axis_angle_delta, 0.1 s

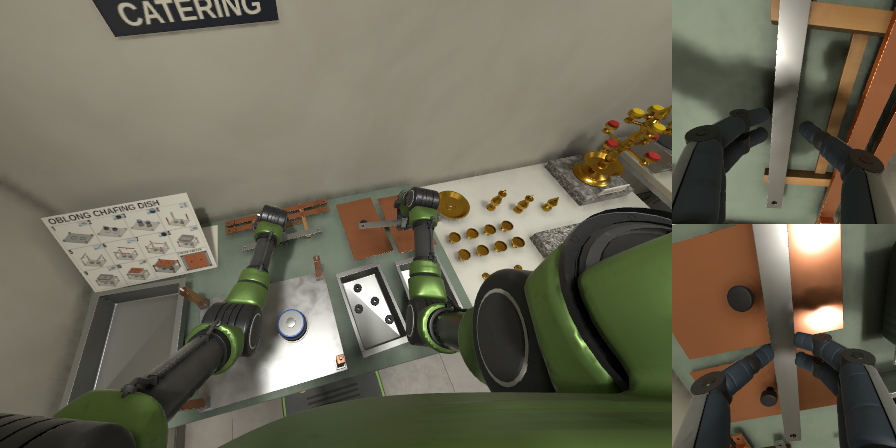R 561 -390 88, 0 0 -100, -99 15 0, 18, tips 0 -18 144, 12 17 146, -12 17 146. L 643 57 37, 0 0 -100, 100 3 0, 31, tips 0 25 145, 12 -23 146, -12 -24 146. Base. Camera 102 -19 930, 51 -13 -85, -25 -97 0

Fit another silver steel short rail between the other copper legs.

right position: 0.0 0.0 0.1; rotation: -0.99 0.17 0.00 0.1; gripper: 0.3; thumb: 0.0 2.1 -0.9; index: 0.0 -2.0 -0.8; middle: 0.0 -2.0 -0.9
left position: -0.1 0.0 -1.2; rotation: -0.11 -0.97 -0.19 0.1; gripper: 3.1; thumb: 0.0 0.0 0.0; index: 0.0 0.0 0.0; middle: 0.0 0.0 0.0
base: 0.0 0.0 0.0
